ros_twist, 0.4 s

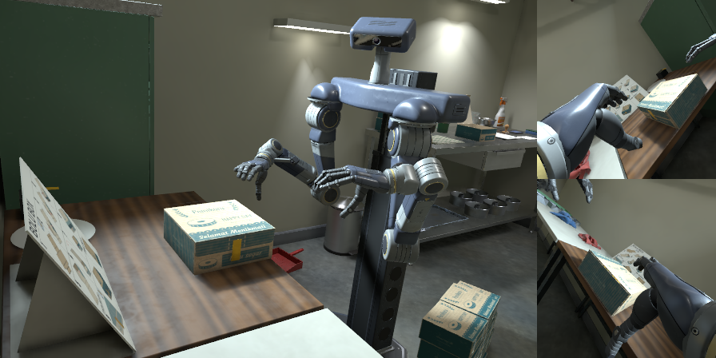R 425 -71 923, 45 43 -78, 57 54 62, 96, tips 15 -37 106, 22 130 106, 4 130 108, -13 131 104, -31 125 83. L 395 283 1021, 56 -33 -76, -66 39 -65, 83, tips 15 2 124, 21 -96 126, 4 -96 125, -12 -96 122, -28 -97 106. Base. Camera 1017 1045 1358, -48 -83 -29, -87 48 8

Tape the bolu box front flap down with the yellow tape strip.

right_twist: {linear: {x: 0.019, y: -0.040, z: 0.057}, angular: {x: -0.01, y: 0.01, z: 0.03}}
right_gripper: {position: 0.096}
right_thumb: {thumb_x: 0.000, thumb_y: 0.000, thumb_z: 0.000}
right_index: {index_x: 0.000, index_y: 0.000, index_z: 0.000}
right_middle: {middle_x: 0.000, middle_y: 0.000, middle_z: 0.000}
right_ring: {ring_x: 0.000, ring_y: 0.000, ring_z: 0.000}
right_little: {little_x: 0.000, little_y: 0.000, little_z: 0.000}
left_twist: {linear: {x: 0.000, y: -0.001, z: 0.000}, angular: {x: 0.00, y: 0.00, z: 0.00}}
left_gripper: {position: 0.083}
left_thumb: {thumb_x: 0.000, thumb_y: 0.000, thumb_z: 0.000}
left_index: {index_x: 0.000, index_y: 0.000, index_z: 0.000}
left_middle: {middle_x: 0.000, middle_y: 0.000, middle_z: 0.000}
left_ring: {ring_x: 0.000, ring_y: 0.000, ring_z: 0.000}
left_little: {little_x: 0.000, little_y: 0.000, little_z: 0.000}
cmd_vel: {linear: {x: 0.000, y: 0.000}, angular: {z: 0.000}}
